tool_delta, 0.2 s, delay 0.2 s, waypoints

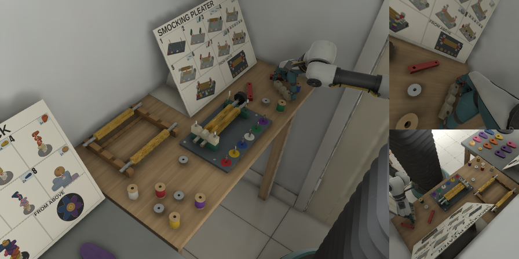R 344 763 976, 0 100 0, -42 0 91, 72, tips 15 -12 123, 15 106 123, 6 43 74, -10 40 66, -22 39 60. Base. Camera 789, 2 71 70, 100 -3 0

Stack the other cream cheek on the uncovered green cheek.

R500500500500499499474t500516503i500481504m500500500r500500499l501500499 B500500500
